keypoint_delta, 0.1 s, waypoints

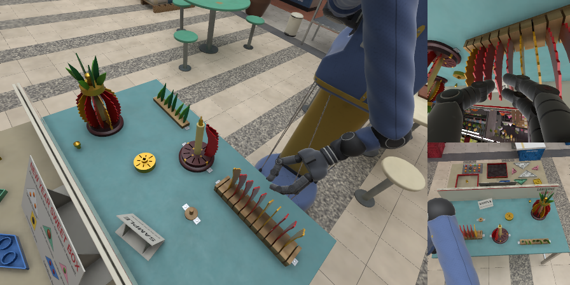R 295 610 367, -71 68 -16, 27 6 -96, 12, tips 0 -18 177, 15 17 178, -15 16 179. Base. Camera 813, 10 76 65, 99 -13 0

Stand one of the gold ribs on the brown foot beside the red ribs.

R537499465501500483508501486t500500500i500500500m500500500 B500500500
